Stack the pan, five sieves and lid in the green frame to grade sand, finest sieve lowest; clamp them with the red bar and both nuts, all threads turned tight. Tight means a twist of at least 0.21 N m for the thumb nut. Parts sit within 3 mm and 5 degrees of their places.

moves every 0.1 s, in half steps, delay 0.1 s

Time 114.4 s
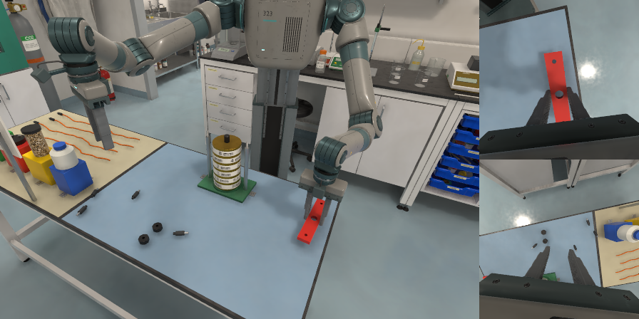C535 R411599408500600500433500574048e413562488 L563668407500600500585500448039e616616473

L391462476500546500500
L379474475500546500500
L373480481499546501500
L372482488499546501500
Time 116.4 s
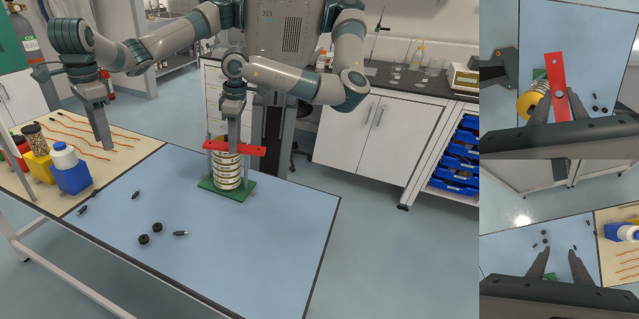C535 R411599408500600500433500574048e413562488 L497618439500600499477499403039e580572445

L474446611503532500500e470394482
L476466598503528500500
L484498572503522500500
L491524546503516500500
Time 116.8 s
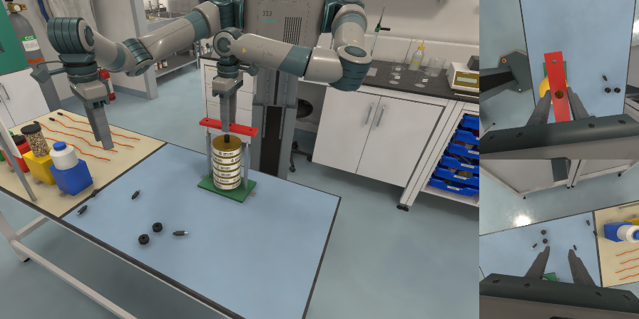C535 R411599408500600500433500574048e413562488 L492610456500600499460499408039e576555442

L498542524
L500544511
L501530504
hold
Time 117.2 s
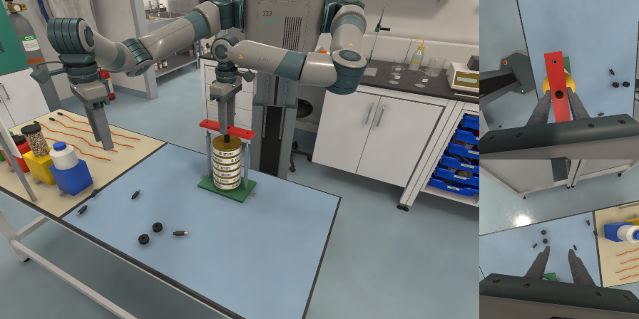C535 R411599408500600500433500574048e413562488 L491617460500600500455500411039e574558443

hold
hold
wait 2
L503506500
L503514500
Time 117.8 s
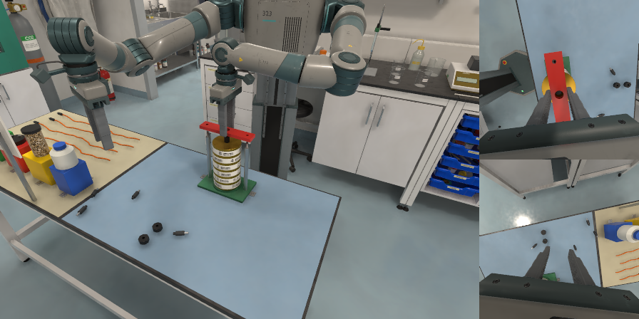C535 R411599408500600500433500574048e413562488 L491618460500600500455500411039e574559443

L504520502
L504518502
L504518502
L501516501
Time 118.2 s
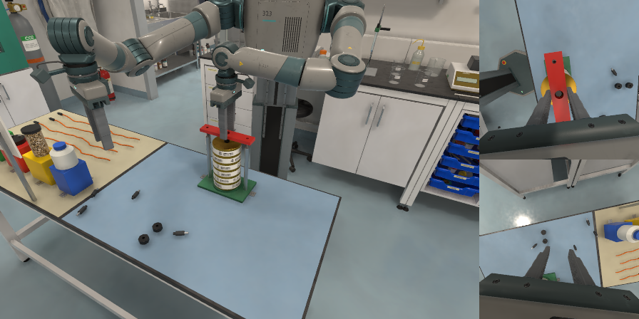C535 R411599408500600500433500574048e413562488 L491621460500600500455500411039e574561444

hold
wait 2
L504498502
hold
hold
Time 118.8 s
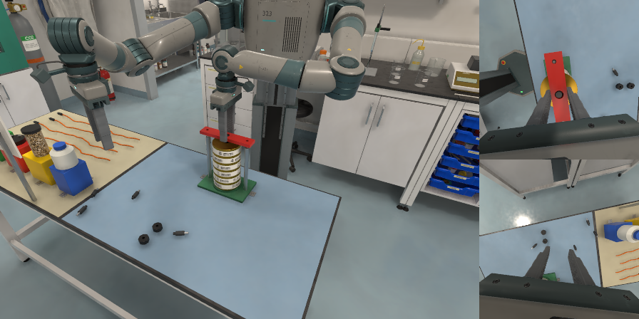C535 R411599408500600500433500574048e413562488 L491623460500600500455500411039e574562444

L503506503
L503512503
L503518503
L501518501
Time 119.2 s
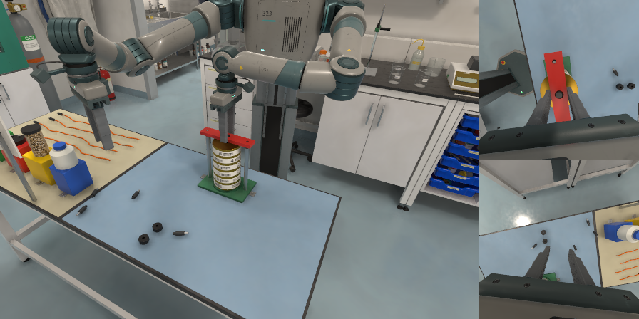C535 R411599408500600500433500574048e413562488 L491625460500600500455500411039e574563444

L501516501
L501512501
hold
hold
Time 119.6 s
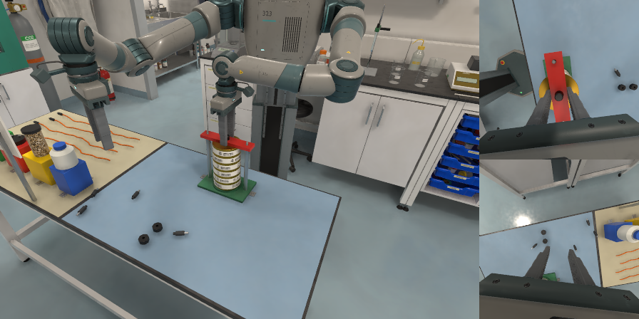C535 R411599408500600500433500574048e413562488 L491628460500600500455500411039e575565444

hold
hold
L503504503500500500516
hold
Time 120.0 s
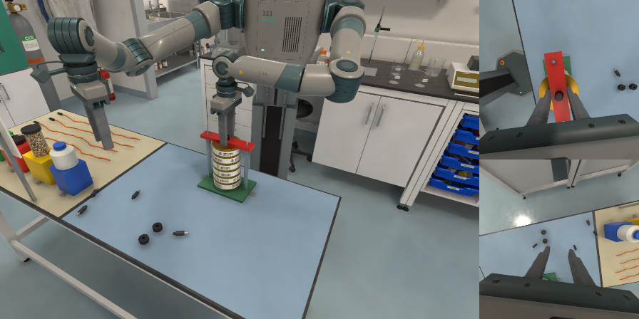C535 R411599408500600500433500574048e413562488 L491628460500600500455500411040e574565444

hold
hold
R508506500 L504490502
R516524496e503502500 L504470502
R523552490e500500500 L504444502
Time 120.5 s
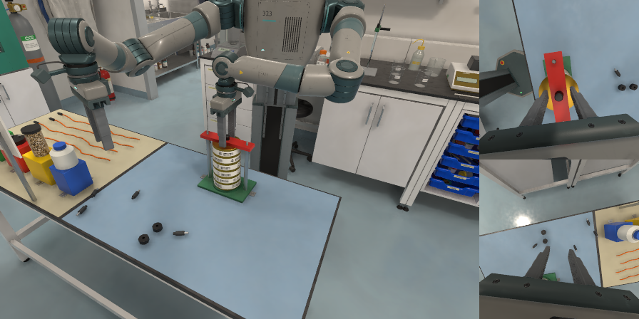C535 R412600408500600500433500574048e413562488 L491627460500600500455500411055e574565444

R528578480e506504497 L507418502501500501500
R528598471 L518414499503502503500
R528610466 L534422496505502509500
R533616467499498501500 L560446491507504513500
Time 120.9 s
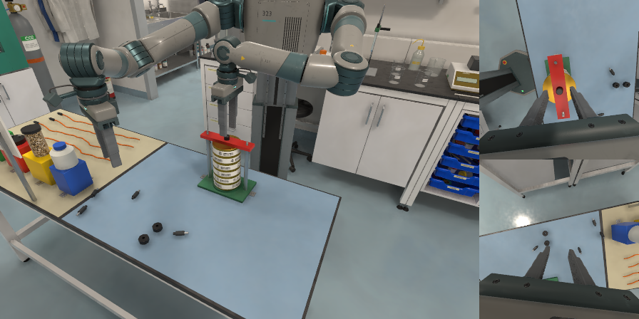C535 R415613404500600501433500574048e414564488 L493615460499600501455500411055e575559443

R543616476 L587468485508506514500
R554612491 L610490483504506507500
R564610504 L623504480499502496500
R567610514 L630514481495498488500
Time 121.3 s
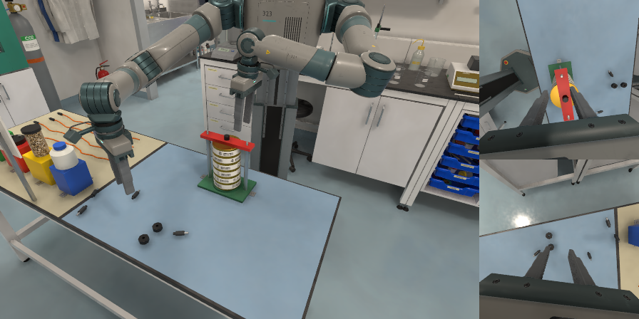C535 R422633400499600501432499573048e420572485 L507610457492600504452499412055e591558440

R566610518 L630518481495494486500
R562608517 L628518483496494490500
R552604512499500499500 L621514484498496491500
R538592509 L604508486
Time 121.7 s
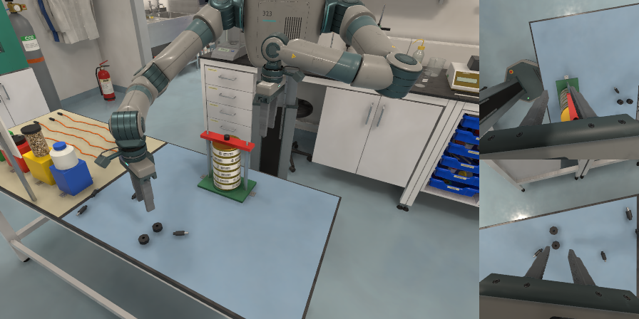C535 R433651402499600500432499573048e424582487 L527613454498600500454500411055e609559439

R522572507 L580504489
R510548505 L553502495
hold
hold
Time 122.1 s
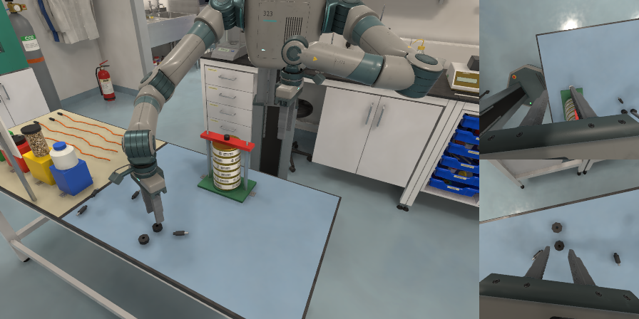C535 R436663403500600500432500573048e428588488 L540614452500600500455500411055e622559441

hold
R503498503
hold
hold
R501504501500508500500
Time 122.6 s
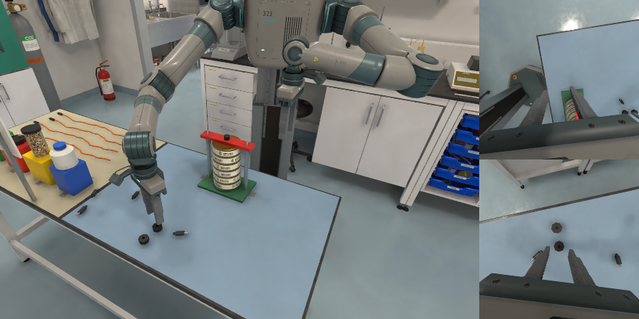C535 R436664403500600500432500573048e429589488 L541614452500600500455500411055e624559441

R501512501500518500500
R501522501500528500500
R501528501500534500500 L501498501
R501534501500536500500
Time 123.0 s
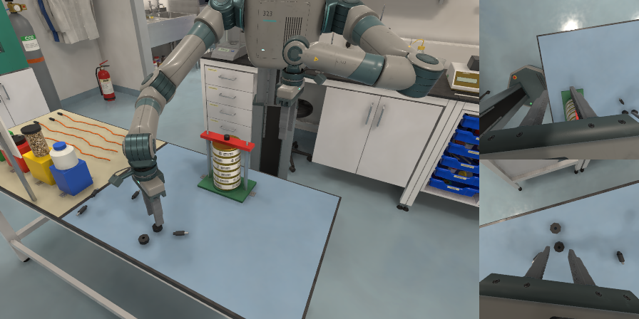C535 R436666403500600500438500579048e430590488 L541614452500600500455500411055e623559441

R501542501500532500500
R501546501499522501500
R501548501
R501534501
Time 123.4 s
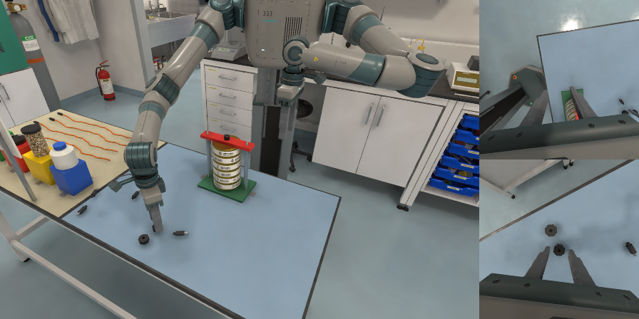C535 R436673403500600500454500589048e433592487 L541614452500600500455500411055e623559441

hold
hold
hold
R501498504500500500460
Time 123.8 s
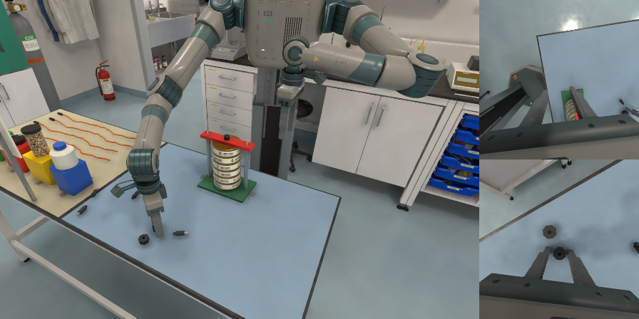C535 R436678403500600500455500589048e435593487 L541614452500600500455500411055e623559441

R501498504500500500460
R501498504500500500464
hold
R501496501
hold
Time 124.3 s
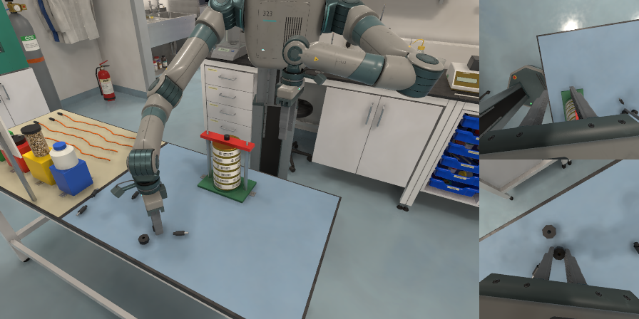C535 R436678403500600500455500589027e435594487 L541614452500600500455500411055e623559441

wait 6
R500496503
hold
hold
R501472504500498500500
R500446508500494500500
R490418528500484500500
R481404553500472500500
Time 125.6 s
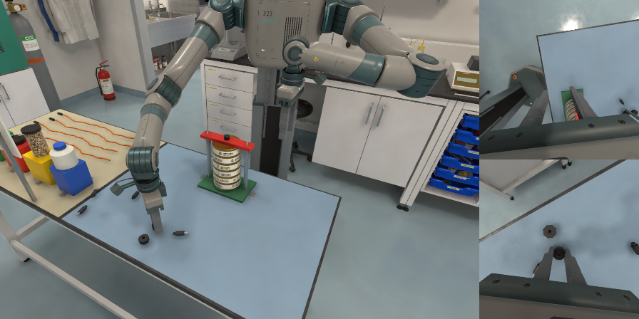C535 R436674403500600500454500589027e433593488 L541614452500600500455500411055e623559441

R471402581501460499500
R466406599501454499500
R461416612503452497500
R461424617503450497500
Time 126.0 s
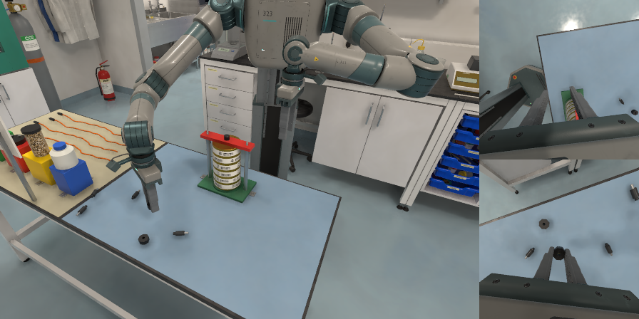C535 R432659413499600499438500578027e419591499 L541614452500600500455500411055e624559441

R462426619503450497500
R467428620503448500500
R472422621503450500500
R479420619503450500500
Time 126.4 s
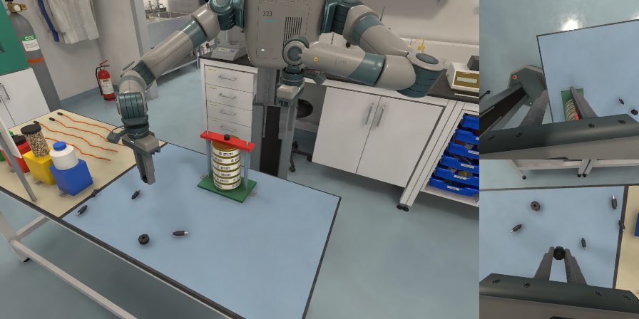C535 R425647432500600499418500558027e403586515 L541614452500600500455500411055e624559441

R494416612501450499500
R511416604503450497500
R539418589503448497500
R560418578503448500500e477458519
